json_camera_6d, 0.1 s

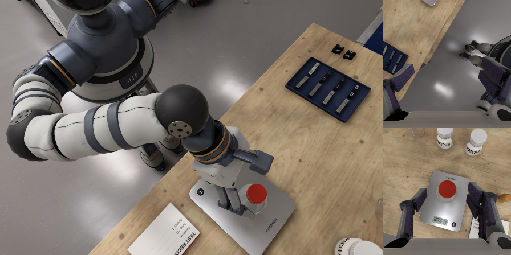R 112 115 441, 54 59 60, -48 80 -35, 80. L 54 -278 515, 3 64 77, -98 -13 15, 120. Camera 632, -8 -43 -90
{"right": {"position": [0.112, 0.115, 0.441], "rotation": [0.692, 0.098, -0.715, -0.480, 0.803, -0.355], "gripper": 0.080}, "left": {"position": [0.054, -0.278, 0.515], "rotation": [-0.192, 0.758, -0.624, -0.981, -0.129, 0.146], "gripper": 0.120}}

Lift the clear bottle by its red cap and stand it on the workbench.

{"right": {"position": [0.118, 0.121, 0.447], "rotation": [0.689, 0.098, -0.718, -0.480, 0.804, -0.351], "gripper": 0.060}, "left": {"position": [0.054, -0.278, 0.515], "rotation": [-0.193, 0.758, -0.624, -0.981, -0.129, 0.146], "gripper": 0.120}}
